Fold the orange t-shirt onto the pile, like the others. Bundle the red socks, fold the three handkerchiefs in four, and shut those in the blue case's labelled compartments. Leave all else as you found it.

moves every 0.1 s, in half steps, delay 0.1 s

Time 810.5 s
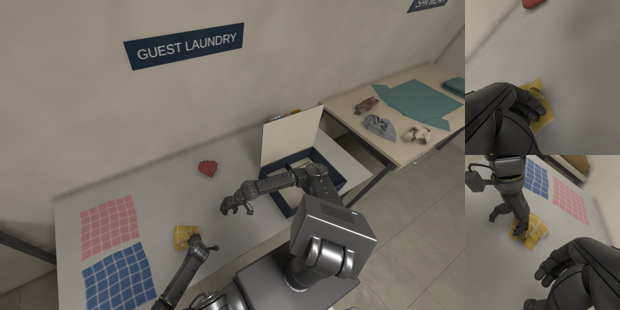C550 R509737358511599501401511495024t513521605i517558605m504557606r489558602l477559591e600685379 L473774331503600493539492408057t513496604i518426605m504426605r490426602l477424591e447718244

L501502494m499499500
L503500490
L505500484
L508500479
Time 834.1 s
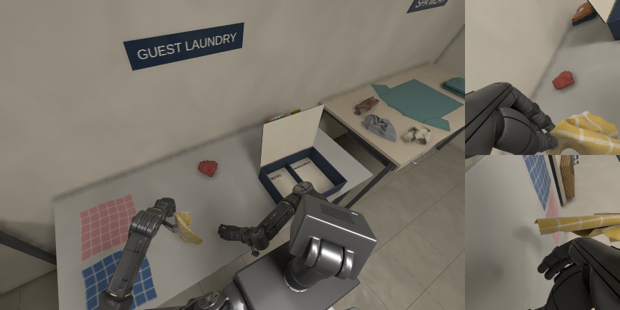C550 R508748340485581557401493484048t513509605i517569605m504569606r489571602l477571592e594707369 L450698340501599510489510401000t513469606i520457606m503458606r490462602l476460592e428690248

hold
hold
hold
hold
hold
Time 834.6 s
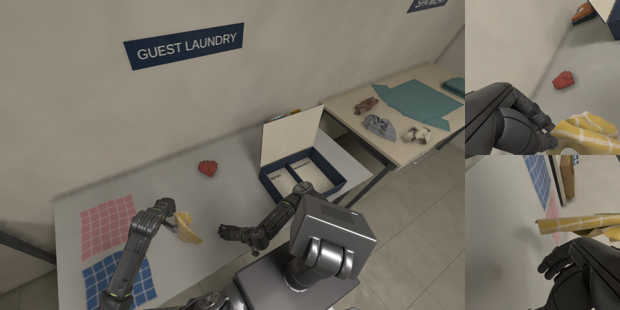C550 R508748340485581557401493484048t513509605i517569605m504569606r489571602l477571592e594707369 L450698340501599510489510401000t513469606i520457606m503458606r490462602l476460592e428690248

hold
R497502498503500499500t500497500i500503500m500504500r500503500l500504500 L503498502500504500500
R488504497 L505498507500510500500e496492507
R477506496504498500500i500503500 L506498513500518500500e493484512
R470506496507496500500 L507496516499522502500e490478513
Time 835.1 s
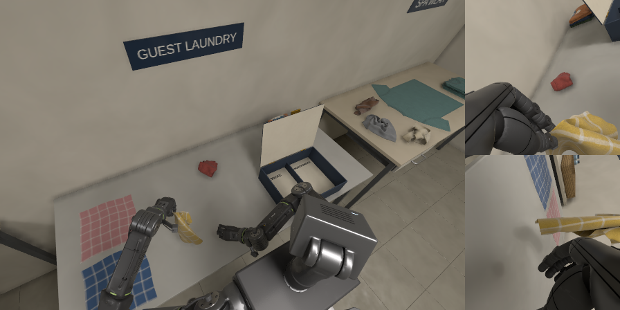C550 R506749340485580558401493484054t513506605i518572605m504573606r489573602l477575592e591708368 L451698341502599510484510402000t513469606i520457606m503458606r490462602l476460592e428689249

R466508494509494501500 L507496516499526502500e492480518
R465508493509494501500 L506496517500526500500e492480518
R465508493509494501500 L508496518500526500500e492482521
R464506495509494501500 L508496518500526500500e492480521
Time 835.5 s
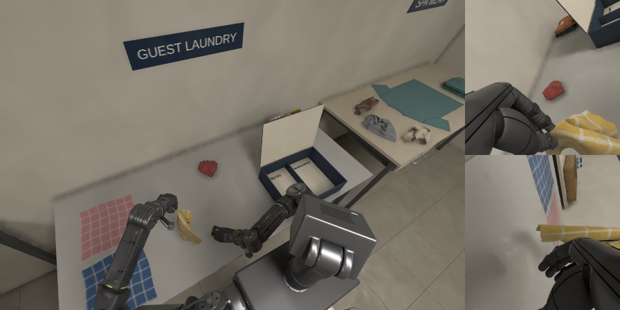C550 R499750339483577562402495481054t513506605i518573605m504573606r489573602l477575592e585709367 L452698344503600509469509405000t513469606i520457606m503458606r490462602l476460592e426685252

R464506495509494501500 L508496518500526500500e494480527
R466508494509494501500 L508498518500526500500e495484525
R466508494507494500500 L508498518499528502500e496486528
R466508494507494500500 L511496518499528502500e496484530
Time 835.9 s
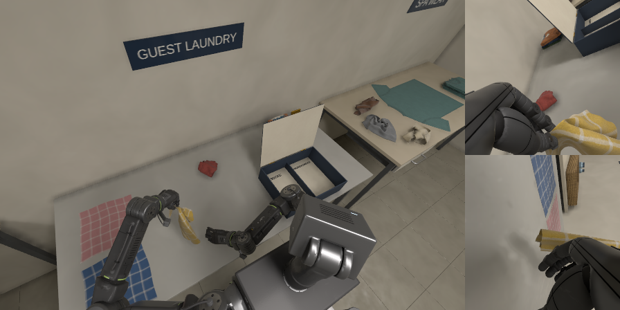C550 R492752339482573566403496477054t513506605i518573605m504573606r489573602l477575592e579709365 L453698348504600508454509412000t513469606i519457605m503458606r490462602l476460592e425682257

R465508493506494501500 L510496519499526502500e496484530
R464508495508494502500 L508496518500526500500e497482529
R465508496509494501500 L508496518500526500500e498482531
R465506496509494501500 L509496517500526500500e500484532
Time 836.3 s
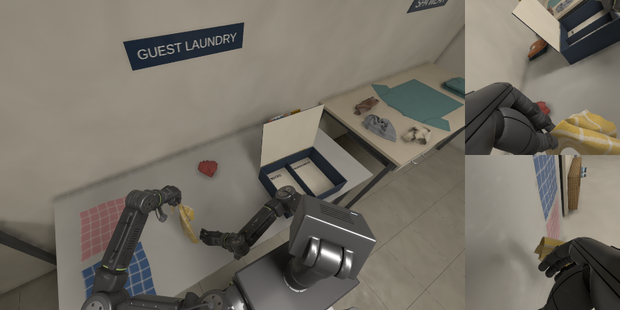C550 R485753338479570568404497473055t513506605i518573605m504573606r489573602l477575592e573710363 L454697351505600507440508421000t513469606i519458605m503458606r490462602l476460592e425679262

R466508494509494501500 L509498517499526502500e500484532
R465506493509494501500 L508498518499526502500e501480535
R465508493507494500500 L510496519499526502500e501478538
R466506494507494500500 L508496518500526500500e502478536
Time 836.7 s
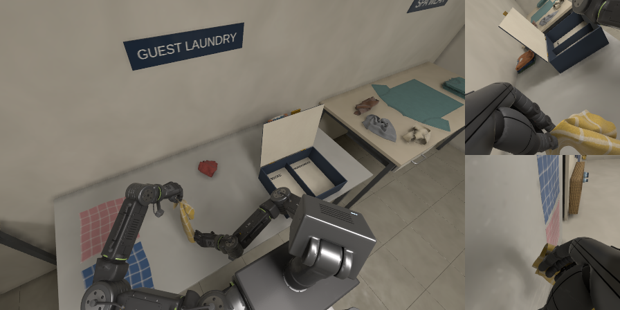C550 R479755338477566571405499470055t513506605i518573605m504573606r489573602l477575592e567710361 L455697354505600505428507431000t513469606i519458605m503458606r490462602l476460592e425675268

R472506496506496501500 L507496516500522500500e503482532
R479504497 L506498510502516501500e502486524
R489502498502498501500 L506498506502510501500
hold
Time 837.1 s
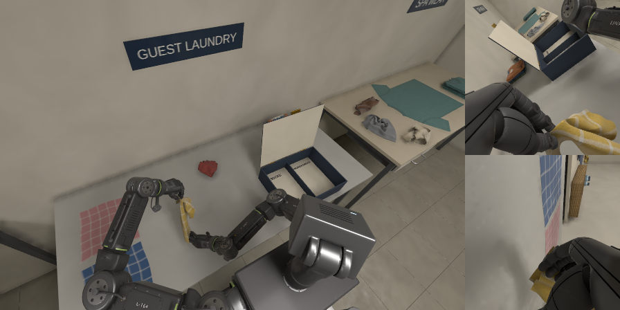C550 R474756337476564573405500468055t513506605i518573605m504573606r489573602l477575592e563710359 L455697357506600505420508440000t513469606i519458605m503458606r490462602l476460592e425673272

R501498498
hold
hold
hold
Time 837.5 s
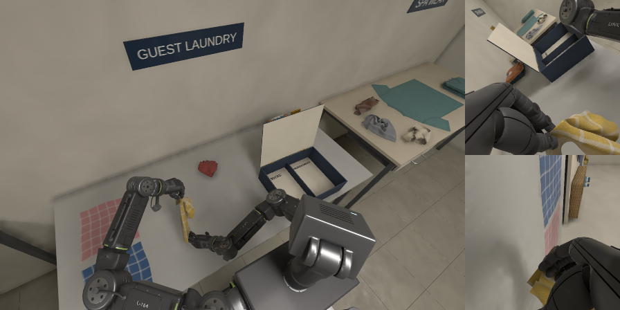C550 R474756337475564572405500468055t513506605i518573605m504573606r489573602l477575592e563710359 L455697357506600505420508440000t513469606i519458605m503458606r490462602l476460592e425673272

hold
hold
hold
hold
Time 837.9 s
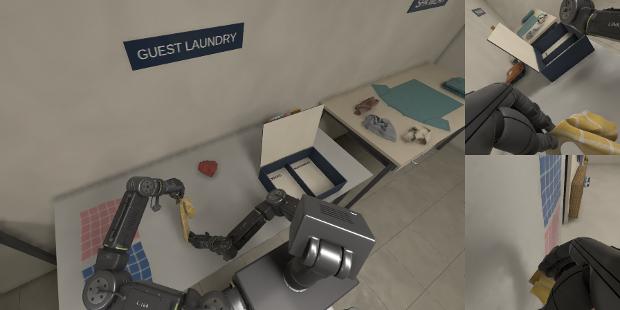C550 R474756337475564572405500468055t513506605i518573605m504573606r489573602l477575592e563710359 L455697357506600505420508440000t513469606i519458605m503458606r490462602l476460592e425673272

hold
hold
hold
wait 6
R508496493 L503498506
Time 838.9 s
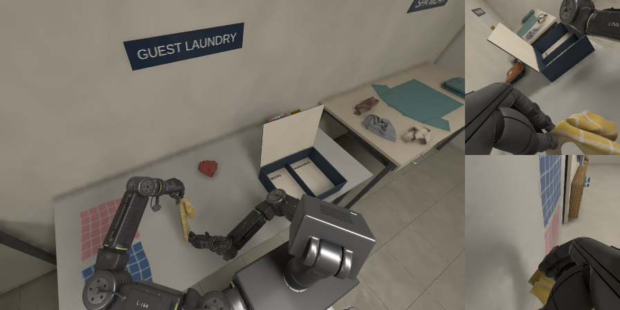C550 R474756337475564572405500468055t513506605i518573605m504573606r489573602l477575592e563710359 L455697357506600505420508440000t513469606i519458605m503458606r490462602l476460592e425673272

R514494487 L503498515499502502500e504492521
R520492482 L501498526e505484531
R524490479 L501498531499504502500e507486532
R525490477 L501498531500504500500e508488535
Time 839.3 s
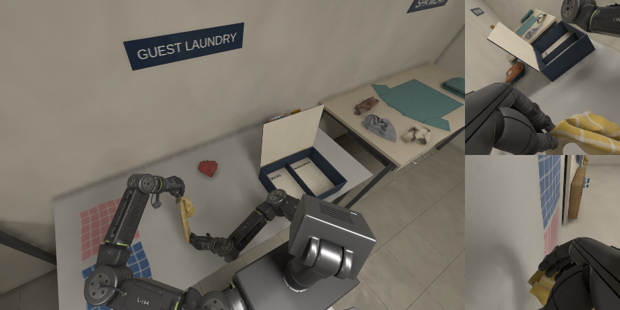C550 R476755334475564572405500468055t513506605i518573605m504573606r489573602l477575592e564710359 L455697361506600504419507441000t513469606i519458605m503458606r490462602l476460592e426671276

R521490475e507514492 L499498530500504500500e507488532
R513490473e506520485 L499498525e507486527
R504490472502498501500e502522480 L501498519e506486522
R493490473e499524474 L501498510e502488513
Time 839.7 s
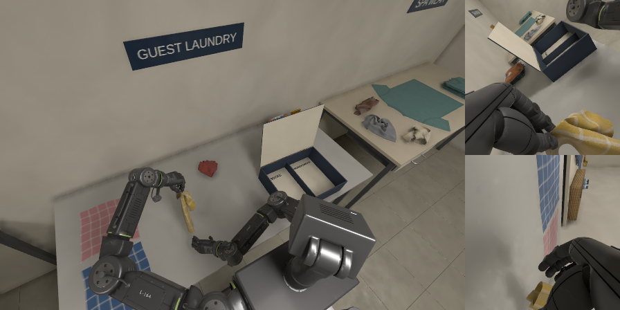C550 R479753331475564572405500468055t513506605i518573605m504573606r489573602l477575592e565712358 L455697365506600504418507443000t513469606i519458605m503458606r490462602l476460592e427669280

R486490473500496500500e499528469 L501498505e500490507
R481490473500496500500e495526469 Le500492504
R482490476500496500500e491520472
R483492478e491516476
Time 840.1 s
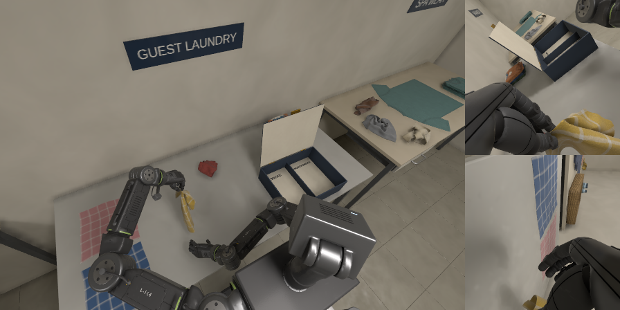C550 R475752325474564572406500465055t513506605i518573605m504573606r489573602l477575592e564718352 L454697366506600504418507443000t513469606i519458605m503458606r490462602l476460592e427667281

R486492480e492514477
R491494488e496510484
hold
hold
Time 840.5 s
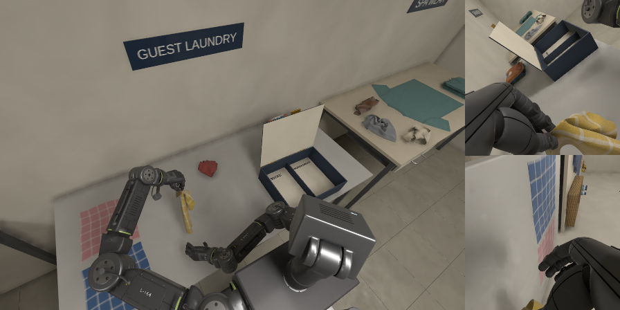C550 R473751323473564572406500465055t513506605i518573605m504573606r489573602l477575592e563719349 L454697366506600504418507443000t513469606i519458605m503458606r490462602l476460592e427667281

hold
hold
hold
hold
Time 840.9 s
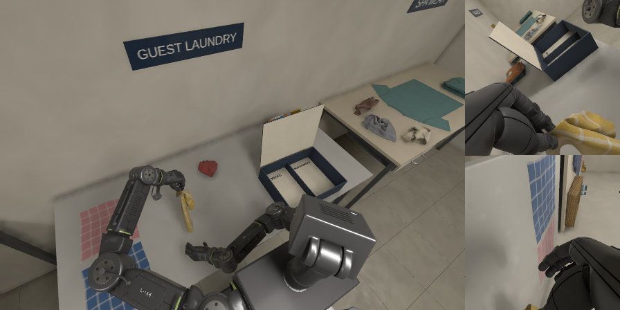C550 R473751323473564572406500465055t513506605i518573605m504573606r489573602l477575592e563719349 L454697366506600504418507443000t513469606i519458605m503458606r490462602l476460592e427667281

hold
hold
hold
hold
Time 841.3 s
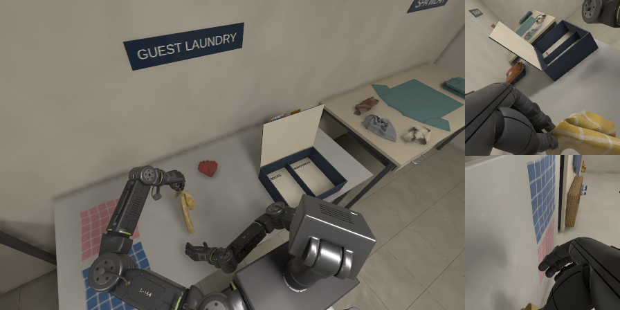C550 R473751323473564572406500465055t513506605i518573605m504573606r489573602l477575592e563719349 L454697366506600504418507443000t513469606i519458605m503458606r490462602l476460592e427667281

L505498499
hold
hold
hold
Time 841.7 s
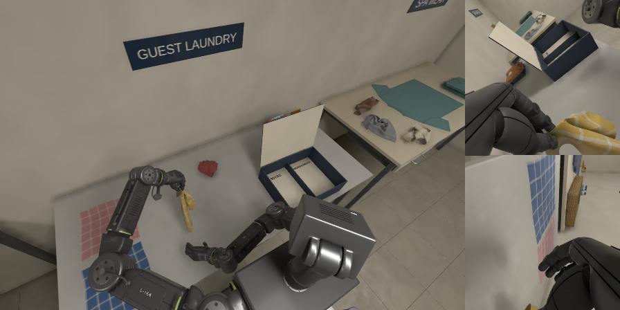C550 R473751323473564572406500465055t513506605i518573605m504573606r489573602l477575592e563719349 L455697366506600504418507443000t513469606i519458605m503458606r490462602l476460592e427667281

hold
hold
hold
hold
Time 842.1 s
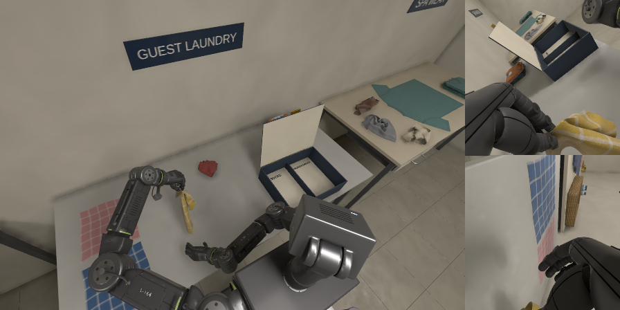C550 R473751323473564572406500465055t513506605i518573605m504573606r489573602l477575592e563719349 L455697366506600504418507443000t513469606i519458605m503458606r490462602l476460592e427667281

hold
hold
hold
hold
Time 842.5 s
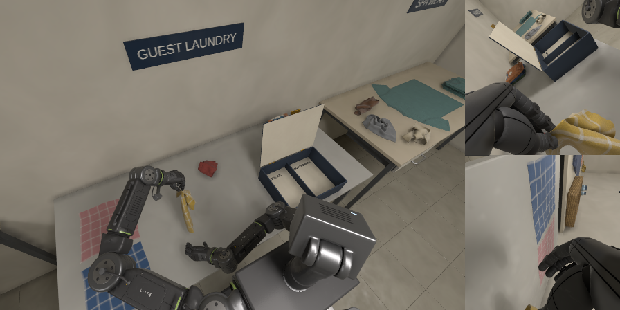C550 R473751323473564572406500465055t513506605i518573605m504573606r489573602l477575592e563719349 L455697366506600504418507443000t513469606i519458605m503458606r490462602l476460592e427667281

hold
hold
hold
hold
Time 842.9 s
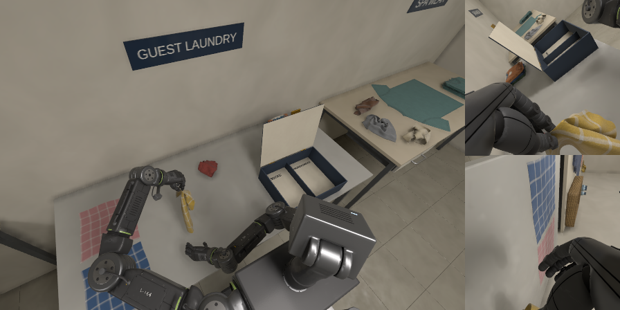C550 R473751323473564572406500465055t513506605i518573605m504573606r489573602l477575592e563719349 L455697366506600504418507443000t513469606i519458605m503458606r490462602l476460592e427667281

hold
hold
hold
hold
hold
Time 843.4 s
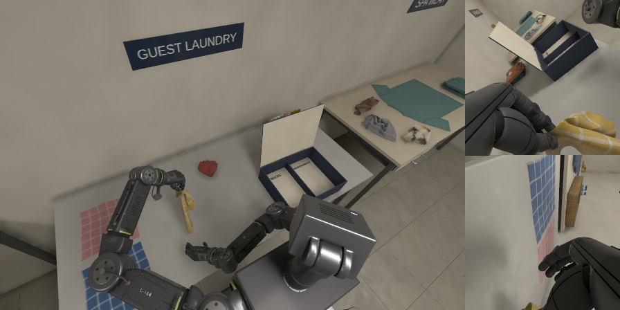C550 R473751323473564572406500465055t513506605i518573605m504573606r489573602l477575592e563719349 L455697366506600504418507443000t513469606i519458605m503458606r490462602l476460592e427667281

hold
hold
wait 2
R501498505500498500500t500503500i500496500m500496500r500497500l500496500
R498498511500496500500t500502500i500498500m500499499r500496500l500495500
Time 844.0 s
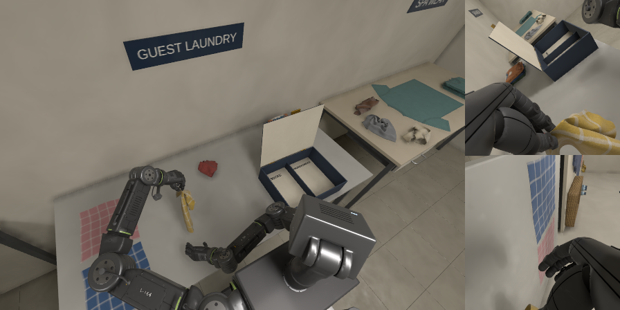C550 R473751323473564572406500465055t513506605i518573605m504573606r489573602l477575592e563719349 L455697366506600504418507443000t513469606i519458605m503458606r490462602l476460592e427667281

R497498521500494500500t500507500i500496500m500498499
R495500529500494500500t500503500i500498500m500498500l500499500
R492500534500494500500t500503500i500497500m500498500
R491498536500494500500t500499500i500499500
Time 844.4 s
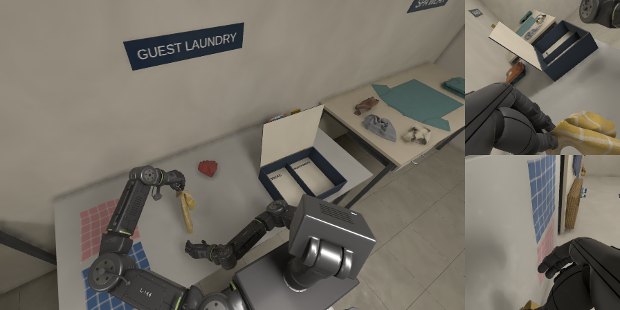C550 R472751326471564571407500462047t513511605i517569605m504571605r489570602l477570592e564718351 L455697366506600504418507443000t513469606i519458605m503458606r490462602l476460592e427667281

R492498534502494501500t500499500m500499500
R492500534500494500500
R488502532
R486504531499496502500
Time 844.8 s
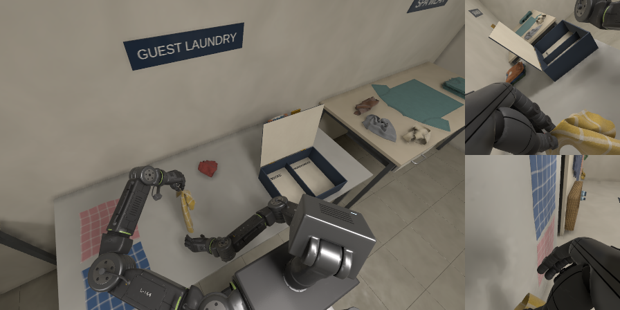C550 R470751333469564570409500459046t513510605i517568605m504569605r489570602l477571592e566716355 L455697366506600504418507443000t513469606i519458605m503458606r490462602l476460592e427667281

R485504530
R486504531e496484514
R488504525500498500500
R491502520
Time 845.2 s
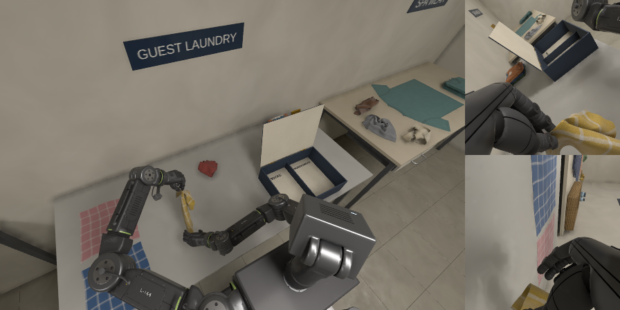C550 R467752338467564569410500457046t513510605i517568605m504569605r489570602l477571592e566714357 L455697366506600504418507443000t513469606i519458605m503458606r490462602l476460592e427667281

R496500511
hold
hold
hold
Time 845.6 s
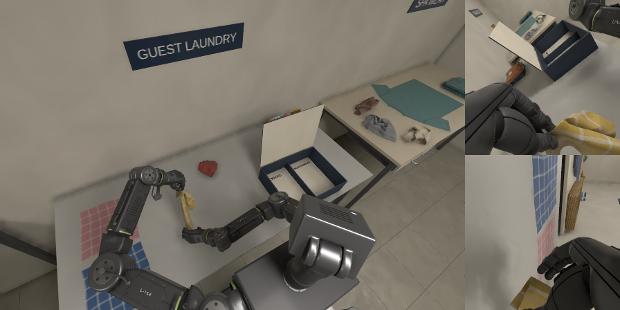C550 R465752341467564569410500457046t513510605i517568605m504569605r489570602l477571592e565712358 L455697366506600504418507443000t513469606i519458605m503458606r490462602l476460592e427667281

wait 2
Rt500502500i500498500m500498500r500498500l500498500
Rt500505500i500495500m500495500r500495500l500495500
hold
Rt500504500i500495500m500495500r500495500l500495500
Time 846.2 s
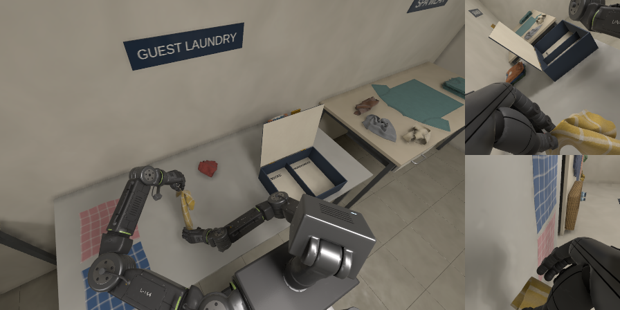C550 R465752341467564569410500457039t513513605i517564605m504565605r489566602l477567592e565712358 L455697366506600504418507443000t513469606i519458605m503458606r490462602l476460592e427667281

Rt500504500i500495500m500495500r500495500l500495500
Rt500504500i500495500m500495500r500495500l500495500
Rt500504500i500495500m500495500r500494500l500495500
Rt500505500i500495500m500495500r500494500l500495500
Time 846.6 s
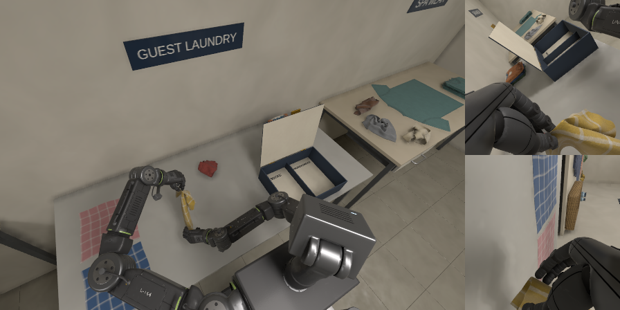C550 R465752341467564569410500457029t513518605i517558605m504559605r489560602l477561592e565712358 L455697366506600504418507443000t513469606i519458605m503458606r490462602l476460592e427667281

Rt500505500i500495500m500495500r500494500l500495500
Rt500506500i500495500m500495500r500494500l500495500
Rt499506500i500495500m500495500r500494500l500495500
Rt499505500i500495500m500495500r500494500l500495500
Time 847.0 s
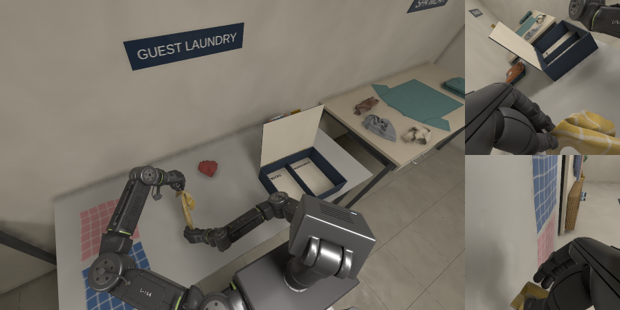C550 R465752341467564569410500457018t513523605i517553605m504554605r489554603l476556592e565712358 L455697366506600504418507443000t513469606i519458605m503458606r490462602l476460592e427667281

Rt500506500i500495500m500495500r500494500l500494500
Rt500506500i500495500m500495500r500494500l501494500
Rt500506500i500495500m500495500r500494499l501494500
Rt500506500i500494500m500495500r500494499l501494500
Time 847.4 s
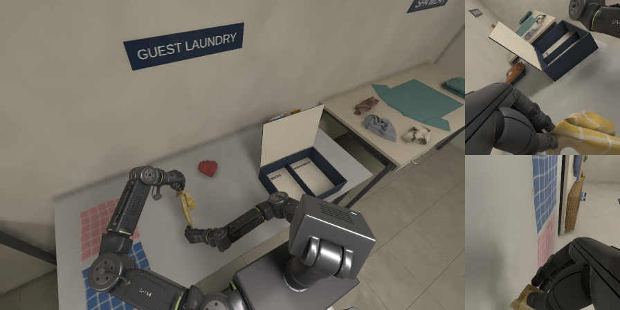C550 R465752341467564569410500457006t513529605i517548606m504548605r489546603l477549592e565712358 L455697366506600504418507443000t513469606i519458605m503458606r490462602l476460592e427667281

Rt500506500i500494500m500495500r500494500l500495500
Rt500507500i500494499m500495500r500495500l500494500
Rt500509499i500493498m500494500r500496500
Rt500507499i500496499
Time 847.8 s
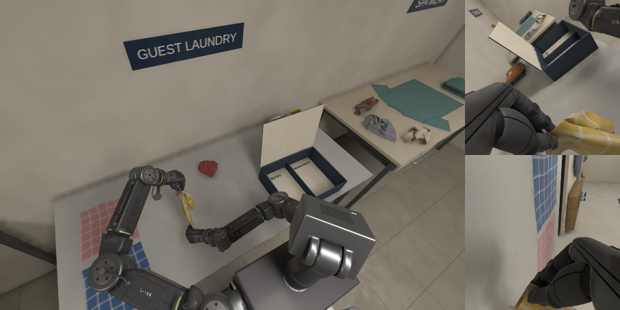C550 R465752341467564569410500457000t512532606i518543606m504544607r489539602l477541592e565712358 L455697366506600504418507443000t513469606i519458605m503458606r490462602l476460592e427667281

Rt501513496i499492497m500495497
Rt501518494i499490496m500494496
Rt501520494i499489496m500493496
hold
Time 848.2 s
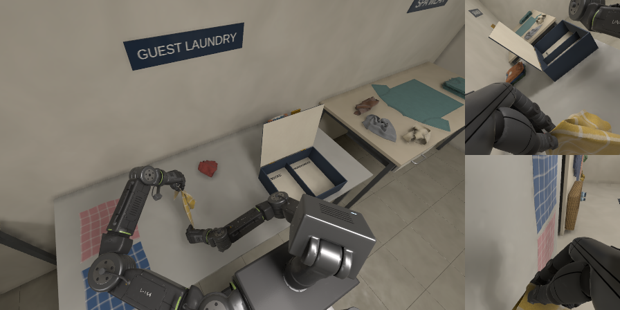C550 R465752341467564569410500457000t513532606i518543606m503544607r489538602l477540592e565712358 L455697366506600504418507443000t513469606i519458605m503458606r490462602l476460592e427667281

hold
hold
hold
hold
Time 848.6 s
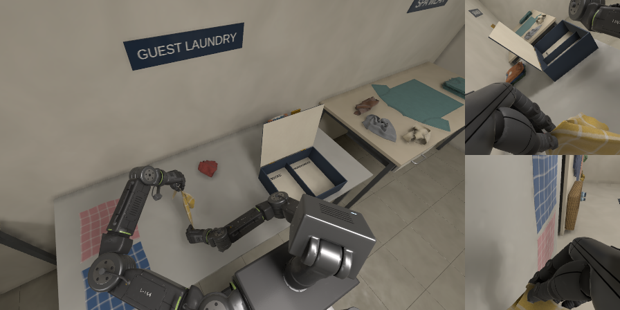C550 R465752341467564569410500457000t513533606i520543606m502543607r489538602l477540592e565712358 L455697366506600504418507443000t513469606i519458605m503458606r490462602l476460592e427667281

hold
hold
hold
hold
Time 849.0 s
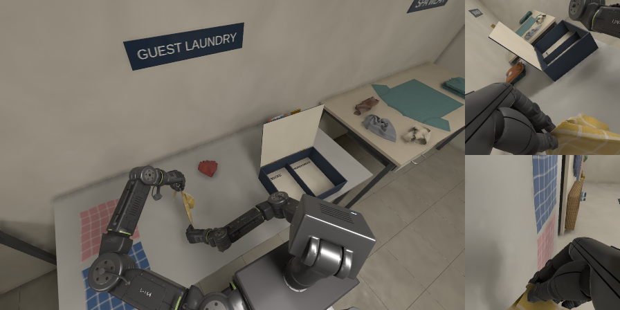C550 R465752341467564569410500457000t513533606i520543606m502543607r489538602l477540592e565712358 L455697366506600504418507443000t513469606i519458605m503458606r490462602l476460592e427667281

hold
hold
hold
hold
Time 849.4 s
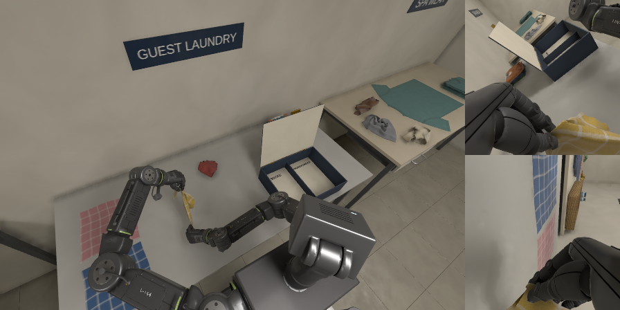C550 R465752341467564569410500457000t513533606i520543606m502543607r489538602l477540592e565712358 L455697366506600504418507443000t513469606i519458605m503458606r490462602l476460592e427667281

hold
hold
hold
hold
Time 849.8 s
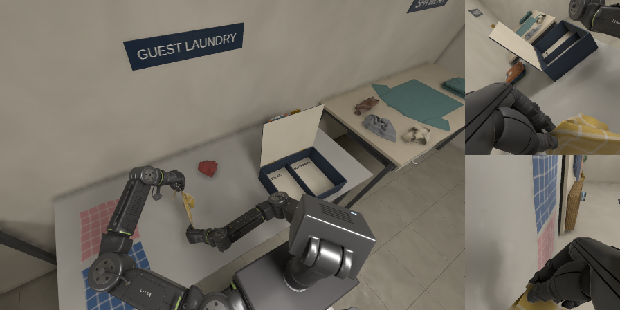C550 R465752341467564569410500457000t513533606i520543606m502543607r489538602l477540592e565712358 L455697366506600504418507443000t513469606i519458605m503458606r490462602l476460592e427667281

hold
hold
hold
hold
hold
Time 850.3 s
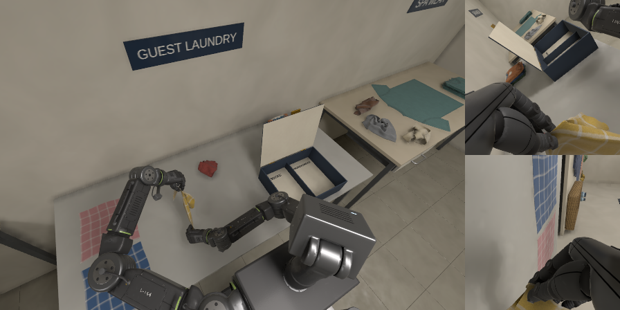C550 R465752341467564569410500457000t513533606i520543606m502543607r489538602l477540592e565712358 L455697366506600504418507443000t513469606i519458605m503458606r490462602l476460592e427667281

hold
hold
R509496496497500498500 L505502503500502500500
R514492492491500495500 L505508507
R523486488482500492500 L505516515501502503500
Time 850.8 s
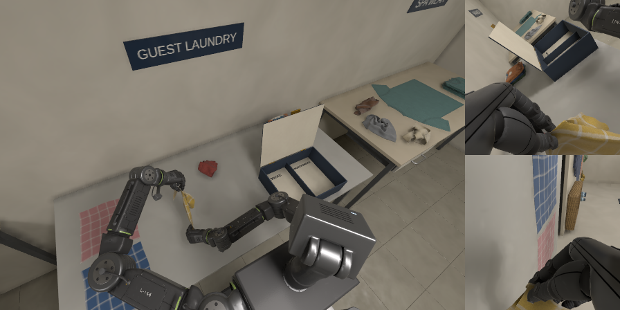C550 R466752341467565568410500457000t513533606i520543606m502543607r489538602l477540592e565712358 L455697367506600504418507443000t513469606i519458605m503458606r490462602l476460592e427667282

R528482484477498489500 L505522519501502503500
R532480481473498487500 L507526520501502503500
R533480480473500487500 L507526520501504503500
R533480480473500487500 L509526521
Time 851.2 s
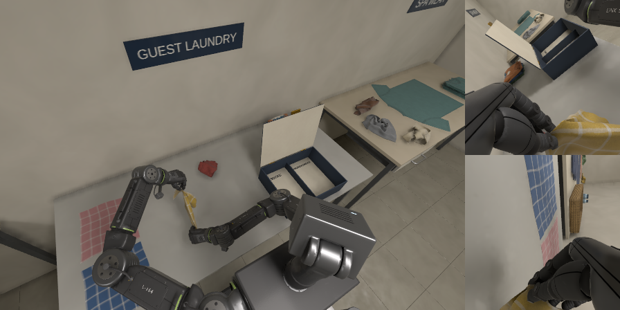C550 R471750338471576558410500456000t514533606i520543606m503541606r489538602l477540592e568710361 L455702370505600504417506444000t513469606i519458605m503458606r490462602l476460592e429669285

R533480480471500486500 L507528520501502505500
R532478484471500486500 L510530519501502505500
R531478486471500486500 L508530518
R530476485473500487500 L511530518501504503500
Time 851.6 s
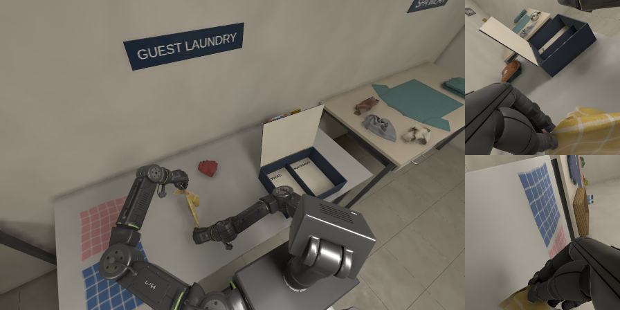C550 R475747334477586546410500456000t514533606i520543606m503541606r489538602l477540592e570708364 L456706373503600504416505446000t513469606i519458605m503458606r490462602l476460592e430671288

R530476485473500487500 L509530517501504503500
R529474487471500486500 L511532513502504504500
R527474490471500486500 L511534513502502504500
R526472492471500486500 L512536511502502504500
